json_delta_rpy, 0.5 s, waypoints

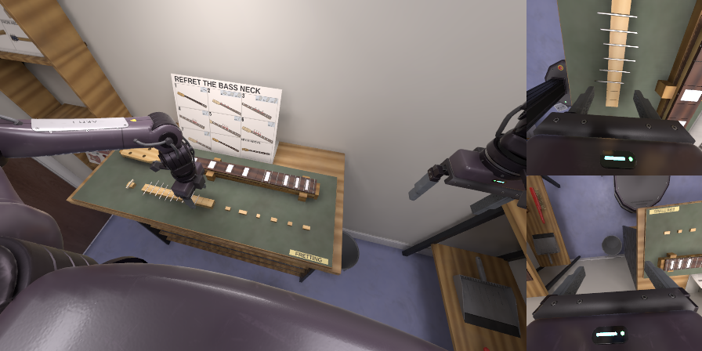R 419 -291 305, 0 0 -100, 0 100 0, 110. L 398 333 71, 0 0 -100, 100 2 0, 72. Base. Head 16 54. Camera 125 21 676, 56 16 -82, 27 -96 0

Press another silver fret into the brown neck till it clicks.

{"right": {"position": {"x": 0.3, "y": -0.3, "z": -0.2}}, "left": {"position": {"x": -11.7, "y": 15.5, "z": -10.7}, "rotation": {"roll": 0.2, "pitch": -0.2, "yaw": 0.2}}, "base": {"forward": -0.1, "left": 1.0, "turn_left": 0.0}}
